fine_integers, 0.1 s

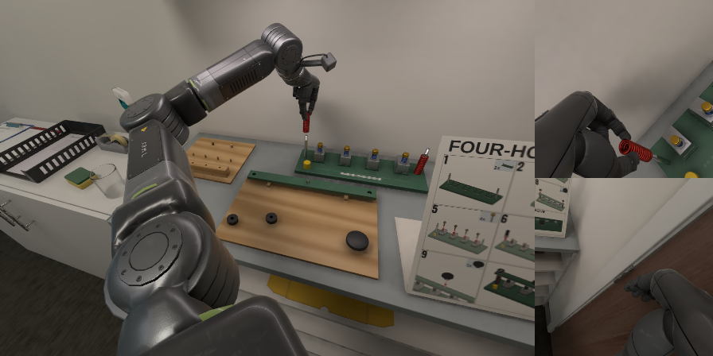R 347 -362 312, 0 0 -100, 100 0 0, 96, tips 15 -12 123, 21 106 124, 4 106 125, -13 107 122, -28 104 102. L 451 594 174, 1 0 -100, -88 -47 -1, 7, tips 16 -30 124, 16 -59 125, 6 -45 63, -10 -43 56, -22 -41 51. Base. Head 62 39. Camera 72 77 492, 31 69 -66, 88 -47 -7
34736,-36228,31172,-22213,-22211,1,9600,1495,-1196,12309,2111,10564,12424,395,10618,12530,-1255,10668,12163,-2816,10435,10223,45140,59417,17432,-26847,16175,-156,712,1583,-3002,12397,1562,-5944,12535,639,-4484,6292,-1030,-4273,5588,-2219,-4141,5075,0,0,0,10852,6837

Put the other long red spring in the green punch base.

34746,-36231,31166,-22211,-22210,-8,9600,1493,-1193,12310,2112,10562,12425,394,10616,12531,-1256,10666,12164,-2816,10434,10224,45126,59204,16662,-26575,16020,-258,0,1682,-3817,12190,1657,-5258,12317,631,-4502,6313,-1062,-4217,5639,-2168,-4138,5115,-6,7,0,10824,6832
